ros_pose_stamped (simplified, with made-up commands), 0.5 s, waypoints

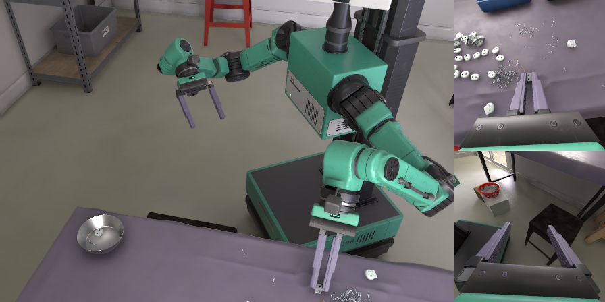R 406 -42 646, -10 85 -51, 99 10 -1, 80. L 375 557 695, 40 52 -75, 79 -61 0, 10. Camera 677 916 1402, -24 -71 -66, -94 33 0
right_pose: {position: {x: 0.4059, y: -0.0422, z: 0.6463}, orientation: {x: -0.584, y: -0.644, z: -0.327, w: 0.372}}
right_gripper: {position: 0.0800}
left_pose: {position: {x: 0.3748, y: 0.5571, z: 0.6952}, orientation: {x: -0.841, y: -0.413, z: -0.314, w: 0.155}}
left_gripper: {position: 0.0104}

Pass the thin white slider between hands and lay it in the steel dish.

right_pose: {position: {x: 0.4149, y: -0.0164, z: 0.6552}, orientation: {x: -0.597, y: -0.618, z: -0.356, w: 0.367}}
right_gripper: {position: 0.0700}
left_pose: {position: {x: 0.3846, y: 0.5488, z: 0.6958}, orientation: {x: -0.834, y: -0.425, z: -0.304, w: 0.176}}
left_gripper: {position: 0.0075}
